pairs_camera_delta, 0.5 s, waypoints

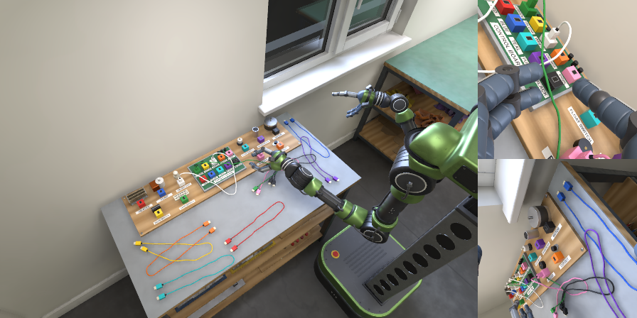R 496 -262 1411, -68 9 72, 64 54 54, 126, tips 0 -75 145, 12 74 146, -12 74 146. L 69 3 1334, -88 -4 48, 11 -98 13, 25, tips 0 22 146, 12 -21 147, -12 -20 147. Base. Camera 1995, -2 -61 -79

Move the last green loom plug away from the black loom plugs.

R: position x=+0 y=+0 z=+0 thumb thumb_x=+0 thumb_y=+0 thumb_z=+0 index index_x=+0 index_y=+0 index_z=+0 middle middle_x=+0 middle_y=-1 middle_z=+0 | L: position x=+11 y=+50 z=-13 rotation rx=-8.3 ry=-22.9 rz=-10.7 grip=-1 thumb thumb_x=+0 thumb_y=+0 thumb_z=+0 index index_x=+0 index_y=+0 index_z=+0 middle middle_x=+0 middle_y=+0 middle_z=+0 | base forward=+0 left=+0 turn_left=+0.0
